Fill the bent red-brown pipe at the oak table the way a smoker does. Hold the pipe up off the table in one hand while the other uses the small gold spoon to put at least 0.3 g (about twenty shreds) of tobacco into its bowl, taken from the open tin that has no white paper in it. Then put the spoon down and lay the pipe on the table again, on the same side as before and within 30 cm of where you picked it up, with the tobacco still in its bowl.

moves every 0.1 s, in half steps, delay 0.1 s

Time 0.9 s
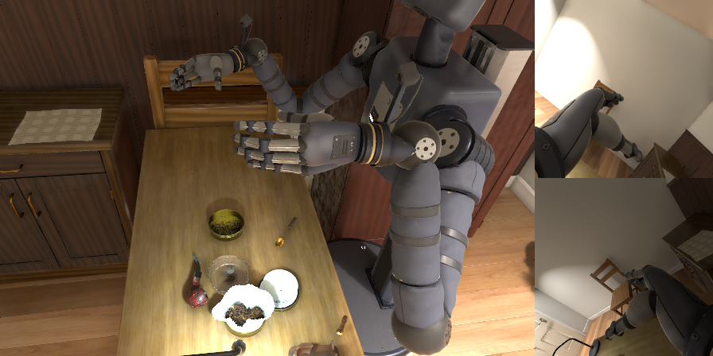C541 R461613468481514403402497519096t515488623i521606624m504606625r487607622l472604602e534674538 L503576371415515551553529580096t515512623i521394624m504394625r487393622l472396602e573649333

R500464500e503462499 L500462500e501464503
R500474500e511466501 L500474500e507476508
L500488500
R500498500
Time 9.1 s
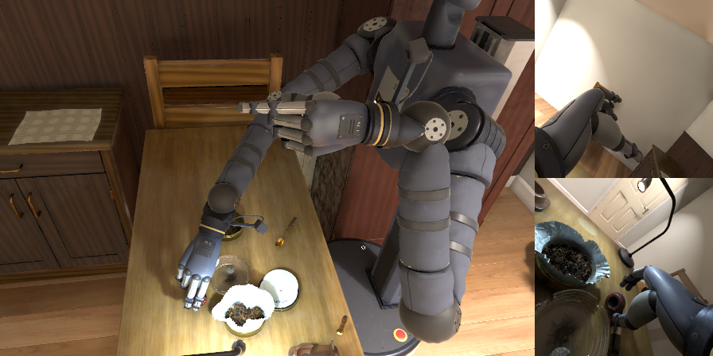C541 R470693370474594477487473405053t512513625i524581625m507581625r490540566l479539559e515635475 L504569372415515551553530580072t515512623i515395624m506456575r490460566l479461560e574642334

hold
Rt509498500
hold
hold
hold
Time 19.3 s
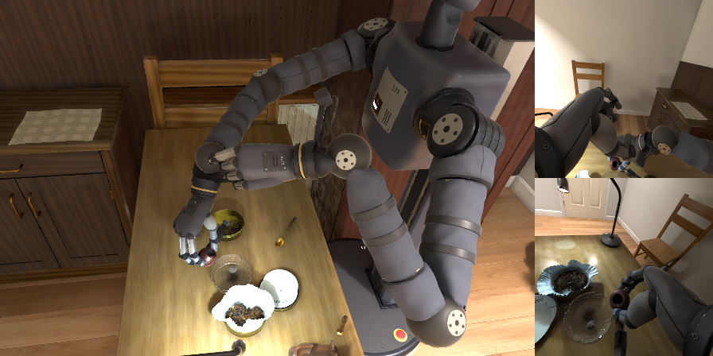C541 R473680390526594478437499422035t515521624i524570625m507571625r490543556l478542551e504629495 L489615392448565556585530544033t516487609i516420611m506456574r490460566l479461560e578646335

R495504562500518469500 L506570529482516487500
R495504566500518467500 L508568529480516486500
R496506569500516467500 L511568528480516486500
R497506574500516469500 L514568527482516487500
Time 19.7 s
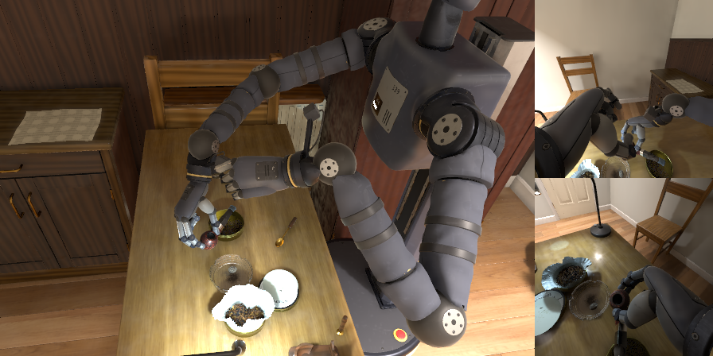C541 R473681403544586473428515432035t515521624i524570625m507571625r490543556l478542551e504631505 L490630399462577551592526529033t516487609i516420611m506456574r490460566l479461560e579647335

R499508580499516466500 L518568527482516487500
R501508585499514466500 L521566526482516487500
R504506589497514465500i497481494 L524564525480518486500
R505504587497514470500 L527564522480518486500
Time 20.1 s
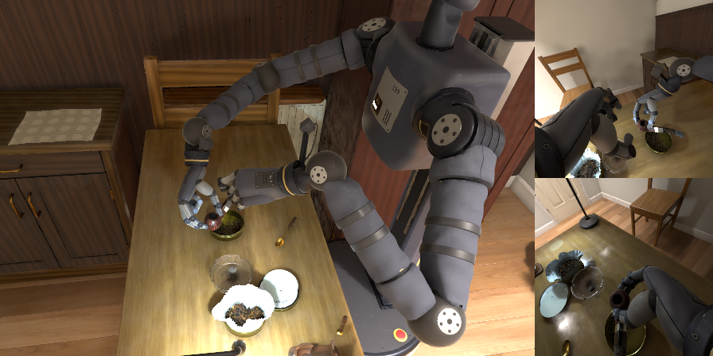C541 R473682420560573466427533440035t515521624i524570625m507571625r490543556l478542551e505635519 L494646404476587544597520515033t516487609i516420611m506456574r490460566l479461560e580648336

R507504581498510472500 L528562520482516487500
R507502563497506479500 L532560517482516487500
R506502543498504486500 L534560517482518487500
R502502523500504491500 L538558514483518485500
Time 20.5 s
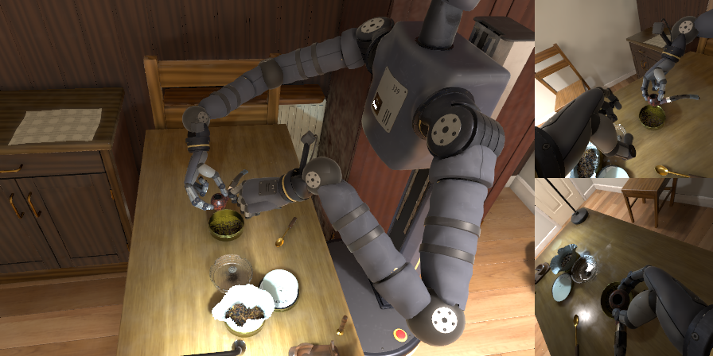C541 R475682436570559459430546445035t515521624i524570625m507571625r490543556l478542551e509638532 L501659408490594533599511500033t516487609i516420611m506456574r490460566l479461560e580649337

R500500509500502496500 L541556511483516485500
L543554512482516487500
L544552510482518487500
L546550507482518487500
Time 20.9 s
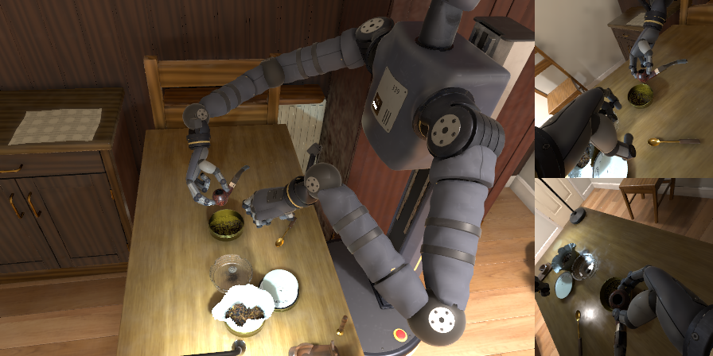C541 R475682439572555458431548446035t515521624i524570625m507571625r490543556l478542551e510638534 L510672411503598520599499487033t516487609i516420611m506456574r490460566l479461560e581651337

L547548503482518487500
L550546502482518487500
L553544501482516487500
L548540501484516488500
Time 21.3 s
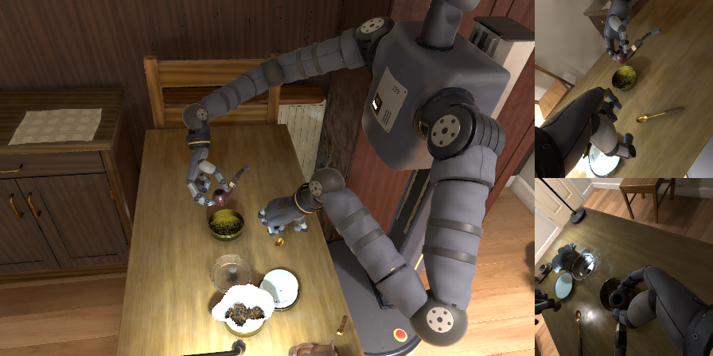C541 R475682439572556458431548446035t515521624i524570625m507571625r490543556l478542551e510638534 L521683411515599506596487474033t516487609i516420611m506456574r490460566l479461560e583651338

L543534499486514489500
L534524499489510490500
L522516500492506494500
L513510500495504497500
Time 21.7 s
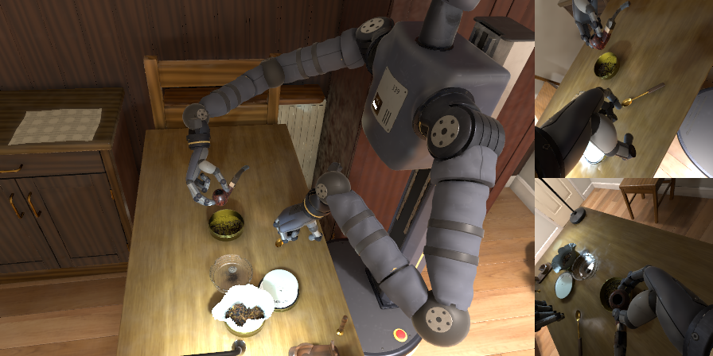C541 R475682439572556458431548446035t515521624i524570625m507571625r490543556l478542551e510638534 L530690411523597494591476467033t516487609i516420611m506456574r490460566l479461560e584652338

hold
hold
L500500500
L500512500
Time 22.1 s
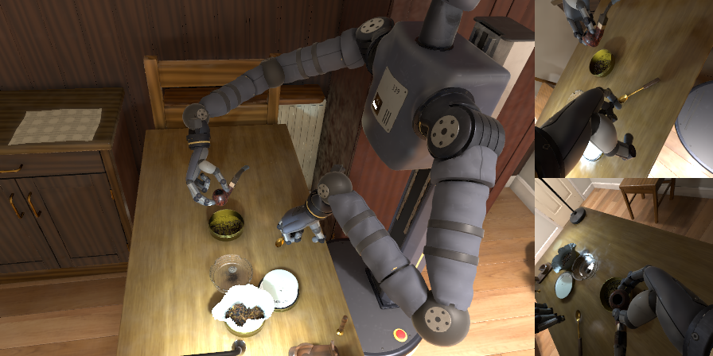C541 R475682439572556458431548446035t515521624i524570625m507571625r490543556l478542551e510638534 L532691410524597491590475466033t516487609i516420611m506456574r490460566l479461560e584653338

L500524500
L500532500
L499536502
L499532502
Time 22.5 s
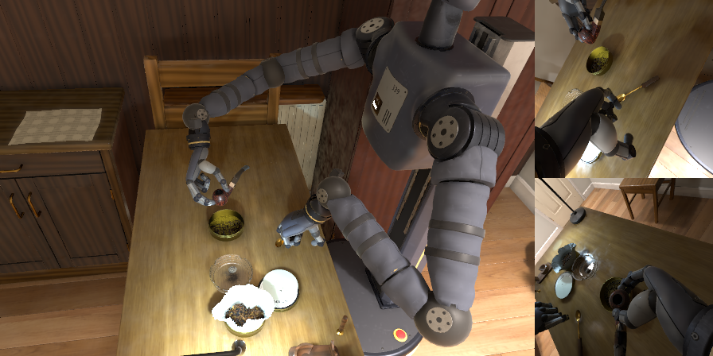C541 R475682439572556458431548446035t515521624i524570625m507571625r490543556l478542551e510638534 L532696410524597491590474466033t516487609i516420611m506456574r490460566l479461560e586653339

L500522500
L500514500
L500510500
L500506500
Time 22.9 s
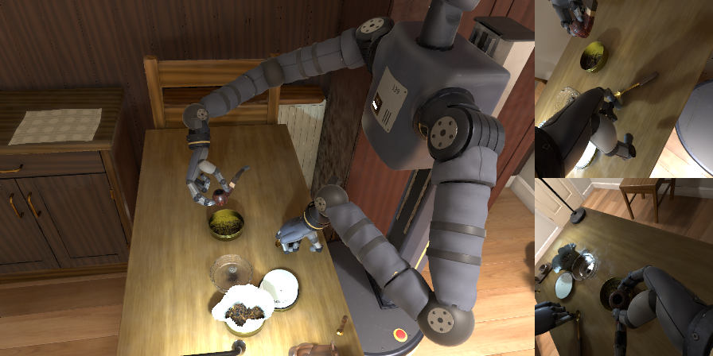C541 R475682439572556458431548446035t515521624i524570625m507571625r490543556l478542551e510638534 L532701411524597491591475466033t516487609i515420611m506456574r490460566l479461560e587655339

hold
Li500499500
hold
Li499498500
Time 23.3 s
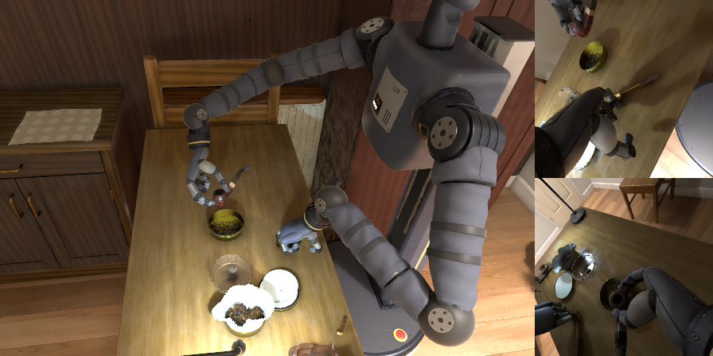C541 R475682439572556458431548446035t515521624i524570625m507571625r490543556l478542551e510638534 L532702411524597491591475466033t516487609i516421610m506456574r490460566l479461560e588655339

Rt505535488 L497498501i499498501
L492496503
L480496510
L468498516
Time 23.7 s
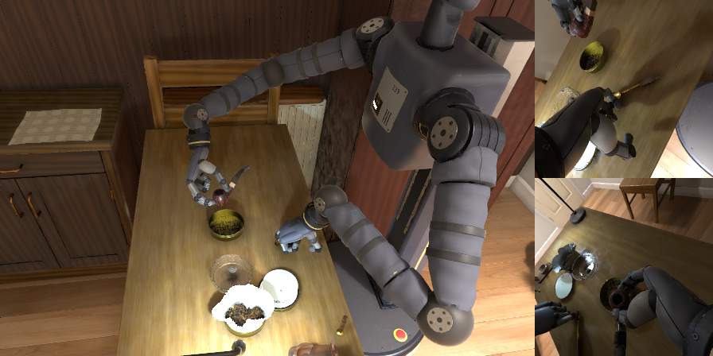C541 R475682439572556458431548446035t516521624i524570625m507571625r490543556l478542551e510638534 L531701411524597491591475466034t516487609i515419611m506456574r490460566l479461560e587655340

L462498519i500501500e461512521
L461498521
L463500526
L466500530
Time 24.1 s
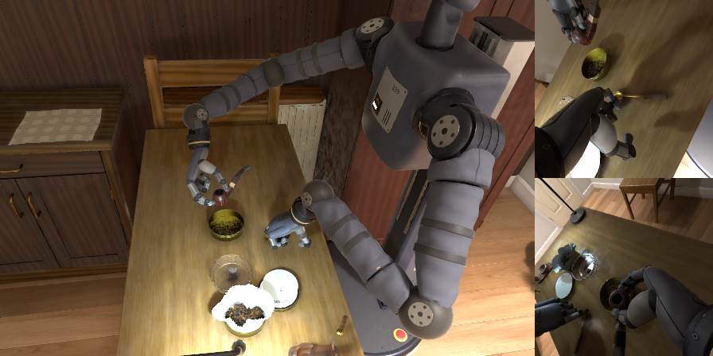C541 R475682439572556458431548446035t516521624i524570625m507571625r490543556l478542551e510638534 L524701415524597491590474466034t516487609i515420611m506456574r490460566l479461560e579658344

L471500533
L472500535500500500500
L476500540
L480498541
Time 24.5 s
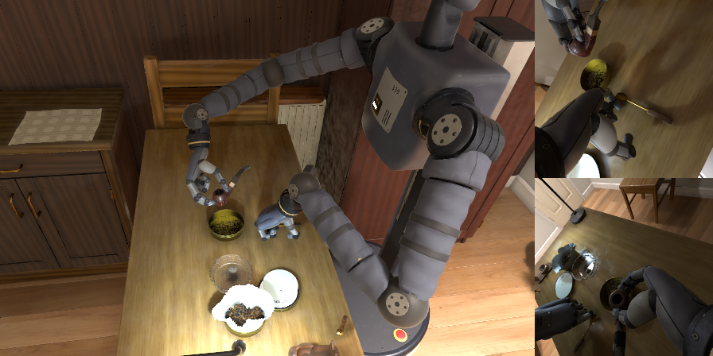C541 R475682439572556458431548446035t516521624i524570625m507571625r490543556l478542551e510638534 L517701422524597491590474466034t516487609i515420611m506456574r490460566l479461560e572661351

L484500541
L488500543
L492500545
L498500546
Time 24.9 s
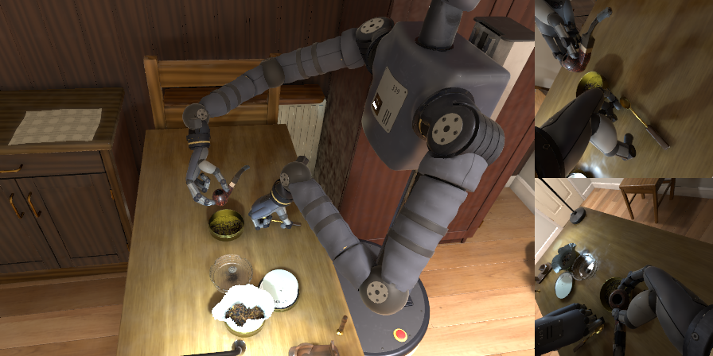C541 R475682439572556458431548446035t516521624i524570625m507571625r490543556l478542551e510638534 L513701431524597491590474466034t516487609i515420611m506456574r490460566l479461560e566665360

L502500546
L505498545
L510498543
L516500541
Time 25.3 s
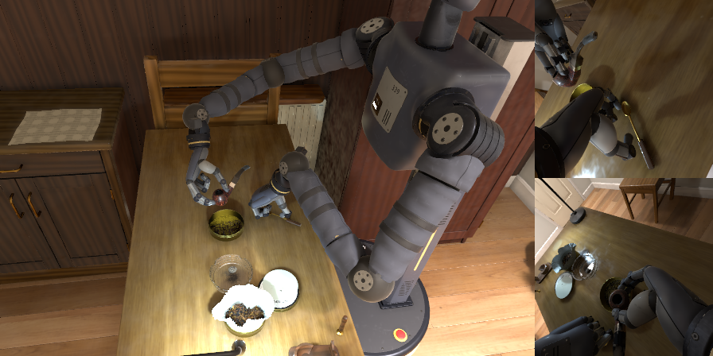C541 R475682439572556458431548446035t516521624i524570625m507571625r490543556l478542551e510638534 L513701441524597491590474466034t516487609i515420611m506456574r490460566l479461560e562667368

Rt503535488 L520500541
L522498537
L516486526
L509476513
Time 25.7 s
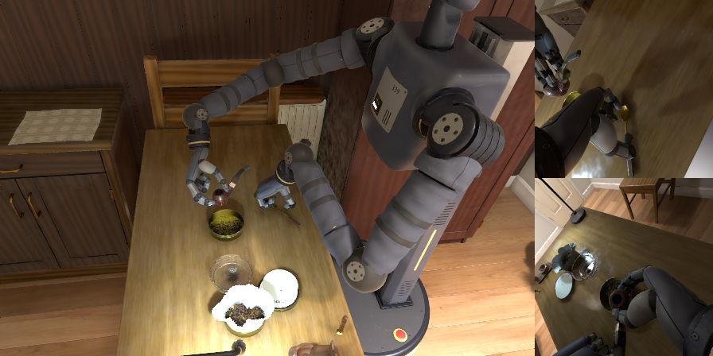C541 R475682439572556458431548446035t516521624i524570625m507571625r490543556l478542551e510638534 L517701449524597491590474466034t516487609i515420611m506456574r490460566l479461560e561670375

L503472504
L499476497
L497486496
hold
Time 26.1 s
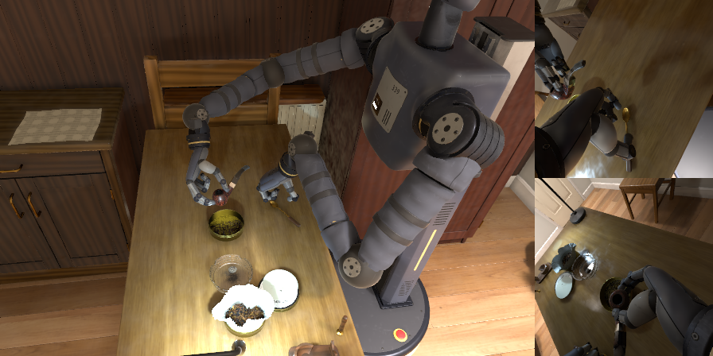C541 R475682439572556458431548446035t515521624i524570625m507571625r490543556l478542551e510638534 L518696451524597491590474466034t516487609i515420611m506456574r490460566l479461560e559669376

hold
hold
L503498499502494501500t501492497i501508497e501498494
L504498497505488504500t502488497i502511497
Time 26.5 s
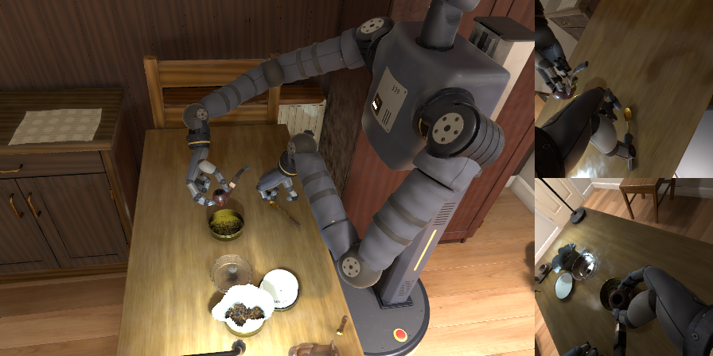C541 R475682439572556458431548446035t515521624i524570625m507571625r490543556l478542551e510638534 L518695450524597491591474466033t516487609i515420611m506456574r490460566l479461560e559669376

L505498494507480508500i502510497
L509498491511472510500t501490499i501506499
L510498489513468511500i500505500
L509500491513468511500t499501500i500502499
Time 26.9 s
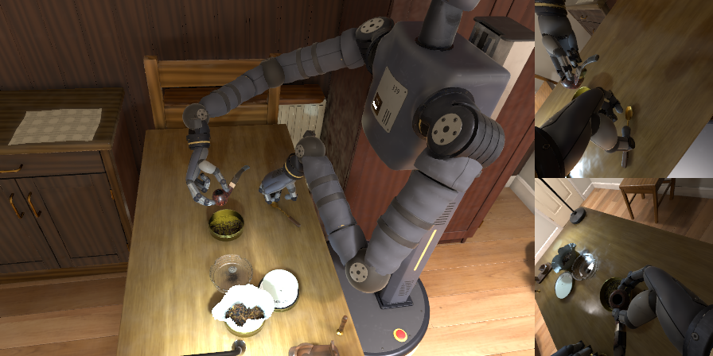C541 R475682439572556458431548446035t515521624i524570625m507571625r490543556l478542551e510638534 L519695449519598501596482481014t517473607i517432608m506456574r490460566l479461560e563671374

L509500491513468511500t500500498i502509497m500500498r500500498l500500498
L509498491513466511500t500501500i500502500m501500500r501500500l500501500
L510498489511466510500t501498500i500500501m500500501r500500501
L511500490511468510500t500494499i500504499m500500499r500500499l500500499
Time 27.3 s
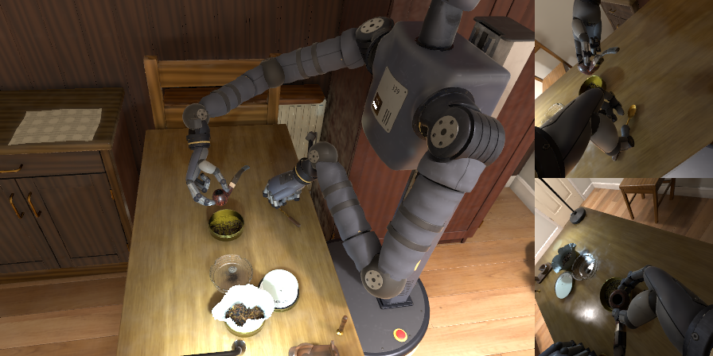C541 R475682439572556458431548446035t515521624i524570625m507571625r490543556l478542551e510638534 L520694448509598515599490504011t517472606i518437607m506457573r490460565l479461559e572674373

L511500492513468511500t500499500i500499500m500500501r499500500l500499500
L511500492513468511500
L511500492513468511500t500502501m500500501r500500501e536508504
L510498494513466511500
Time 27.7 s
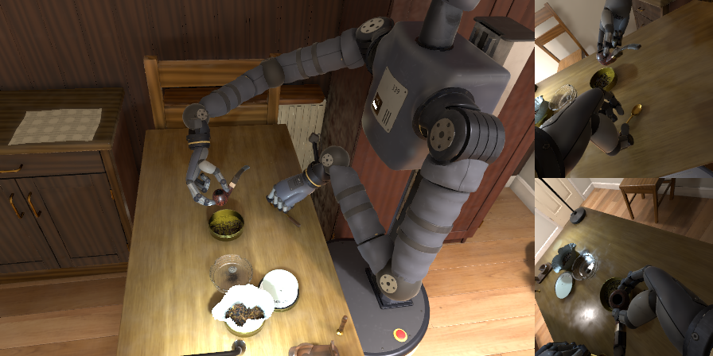C541 R475682439572556458431548446035t515521624i524570625m507571625r490543556l478542551e510638534 L522694446497597524596496527009t517470606i518436607m506457574r490460566l478461559e582677374

L510498494511466510500
L511500492511468510500
L511502492511468510500
L510500494511470510500
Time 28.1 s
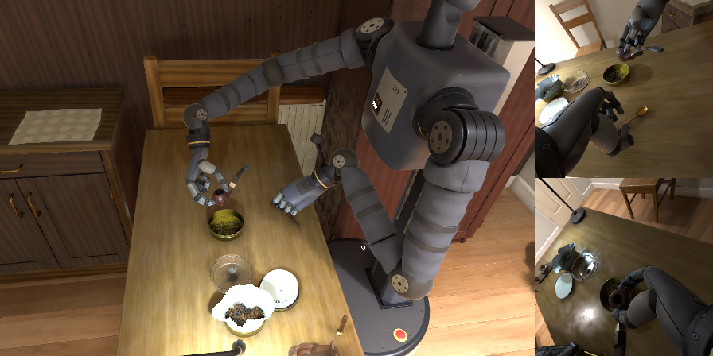C541 R475682439572556458431548446035t515521624i524570625m507571625r490543556l478542551e510638534 L524694445483594531587499550010t517471606i518435607m506457574r490460566l478460559e590679376

L509500495509476509500
L506500496506484505500
L503500499503492504500
hold
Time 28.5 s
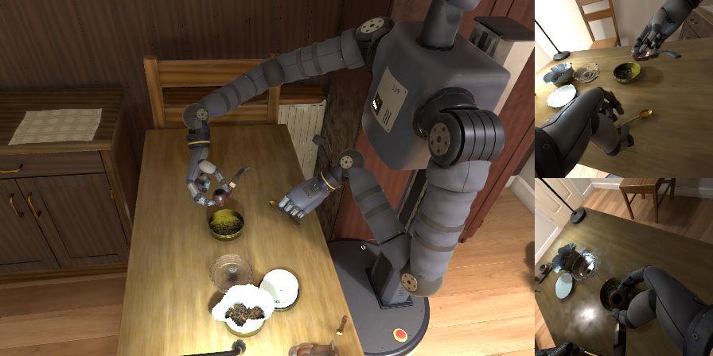C541 R475682439572556458431548446035t515521624i524570625m507571625r490543556l478542551e510638534 L525694444473591533578500563010t517471606i518435607m506457574r490460566l478460559e597680379

hold
hold
L503506495500498500500
L505512489
L509520482500496500500e510494478
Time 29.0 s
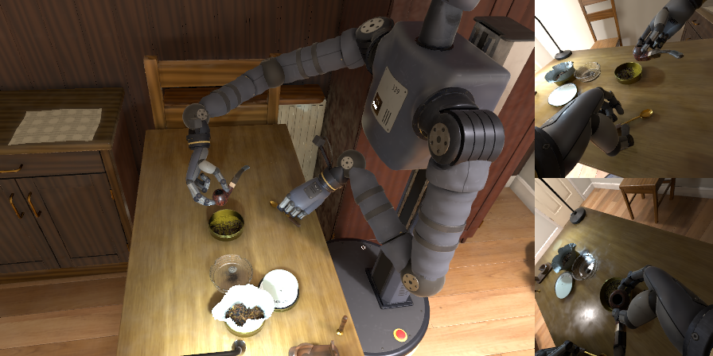C541 R475682439572556458431548446035t515521624i524570625m507571625r490543556l478542551e510638534 L525695443473591532577500564010t517471606i518435607m506457574r490460566l478460559e597680379

L510528476500494500500
L510532474500494500500
L511530477500494500500
L508524484
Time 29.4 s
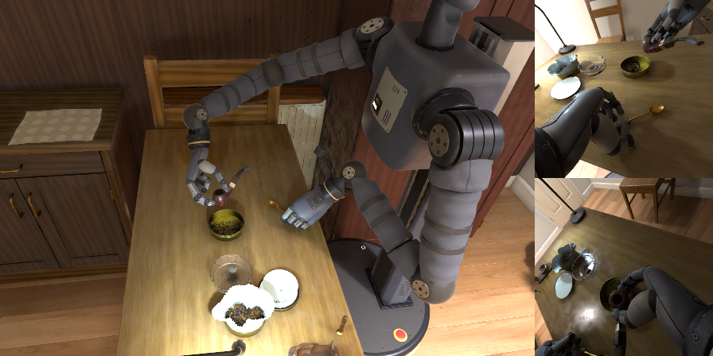C541 R475682439572556458431548446035t515521624i524570625m507571625r490543556l478542551e510638534 L527701438471591531574500567010t517471606i518435607m506457574r490460566l478460559e601679374

L503520493
L501514498
L500508500
hold
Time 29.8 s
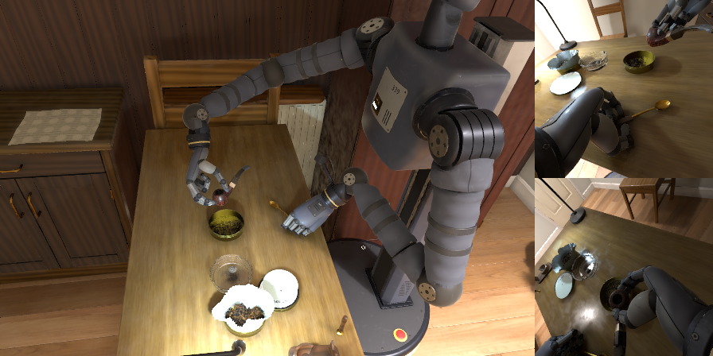C541 R475682439572556458431548446035t515521624i524570625m507571625r490543556l478542551e510638534 L528704437471590531574500567010t517471606i518435607m506457574r490460566l478460559e604678372

hold
L500504500t500495501i500504501
hold
Li501505500
Li500505500
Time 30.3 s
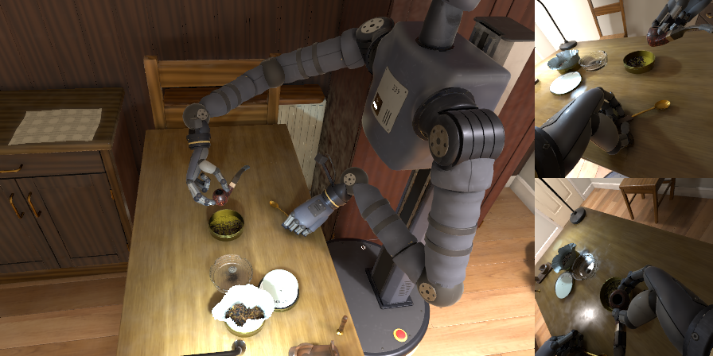C541 R475682439572556458431548446035t515521624i524570625m507571625r490543556l478542551e510638534 L528704437471590531574500568005t518467606i518438608m506457574r490460566l478460559e604678372

Lt499499500i500505500
Lt499499500i500505500
Li500503500
Rt502534489 Lt500494496i501507496m500500499r500500499l501500499
Lt501486491i503513491m500500497r500500497l500500497
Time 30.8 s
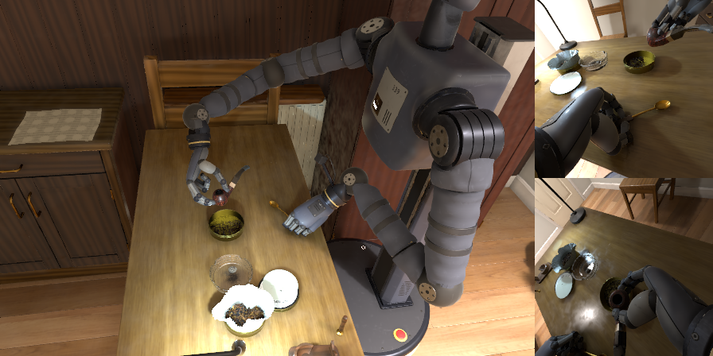C541 R475682439572556458431548446035t515521624i524570625m507571625r490543556l478542551e510638534 L528704437471590531574500568001t518466606i518443608m506457574r490460566l478460559e604678372

Lt502480487i504518486l501500497
Lt502480488i504518487m500500497r500500497
Lt502479488i504520487m500500497r500500497l501499498
Rt505535488 Lt502479487m500500497l500500498
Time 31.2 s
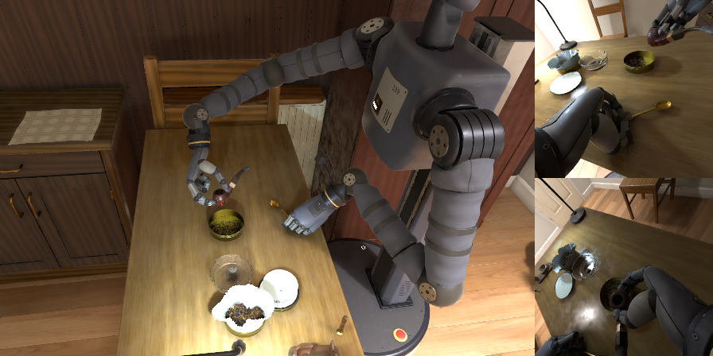C541 R475682439572556458431548446035t514521624i524570625m507571625r490543556l478542551e510638534 L528705437471590531574501568000t518465606i519443607m506457571r490460563l479460556e604678372

Lm500500497r500500497l500500498
Li504520486m500500497r500500497l500500498
Lm499506500
Lm499505500
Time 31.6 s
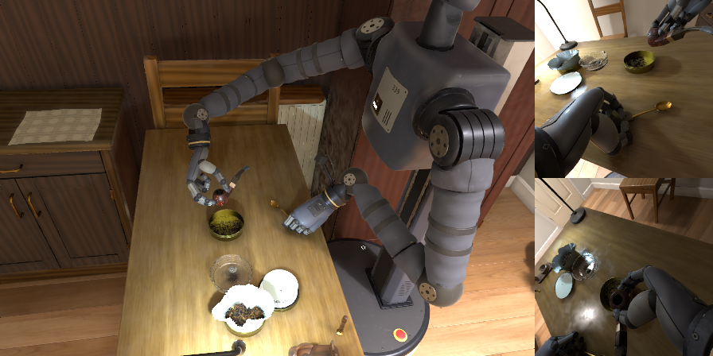C541 R475682439572556458431548446035t514521624i524570625m507571625r490543556l478542551e510638534 L528704436471590531574501568000t518465606i519444608m506457567r490460559l479460554e604678372

Lm499505501
Lm500502501
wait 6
L502500501
L502494501
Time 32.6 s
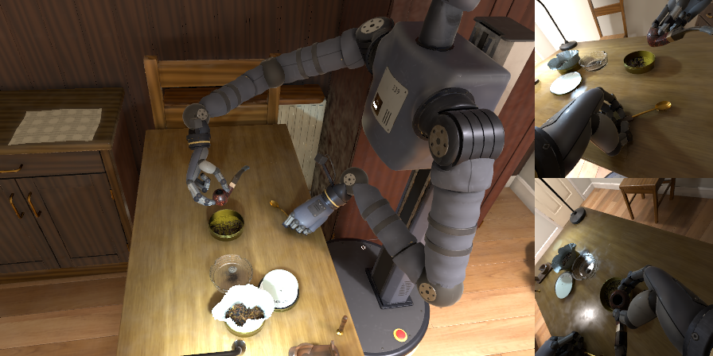C541 R475682439572556458431548446035t514521624i524570625m507571625r490543556l478542551e510638534 L528704437471590531574501568000t518465606i519444608m506463569r490460559l479460553e604678372

L498482499
L492470494498502499500
Rt506535488i497481494 L478460485493508501500e469496487
L462454473489512504500e455490474
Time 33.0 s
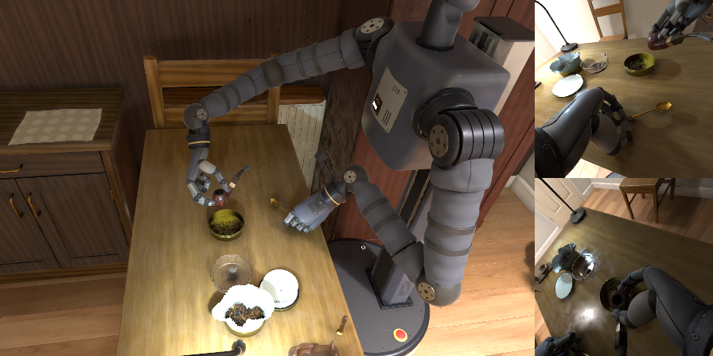C541 R475682439572556458431548446035t514521624i524570625m507571625r490543556l478542551e510638534 L527701436471591531574501567000t518465606i519444608m506463569r490460559l479460553e603678372

L446454460484518506500e448482461
L434454453479524507500e443474452
L431454454478528509500e441468447
L435456455478528509500
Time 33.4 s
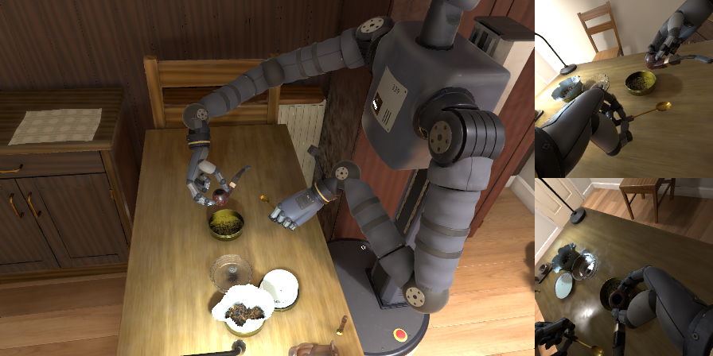C541 R475682439572556458431548446035t516520624i524570625m507570625r490543556l478542551e510638534 L517691428471593524582511556000t518465606i519444608m506463569r490460559l479460553e592674365

L440458458477528507500
L445458462477528507500
L449460467477530507500
L455464469476530508500
